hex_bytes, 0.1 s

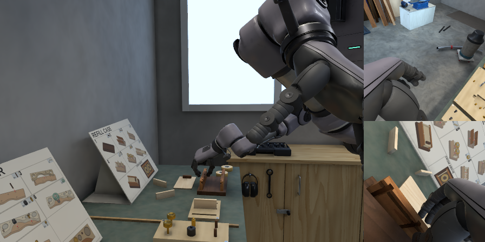R 84 385 1230, 2 91 41, -99 -5 15, 23, tips 15 28 125, 22 66 125, 5 66 125, -11 40 66, -27 38 59. L 126 73 291, -54 77 -35, -75 -25 61, 96, tips 15 12 123, 26 -105 124, 5 -106 125, -16 -106 122, -40 -102 103. Base. Camera 439, 0 13 99, 100 2 0

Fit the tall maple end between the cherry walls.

7E48127597D1806797C0D800800800800800800800800800800800800800800800800800800800800800000800800800800800800800800800800800800800800800800800800
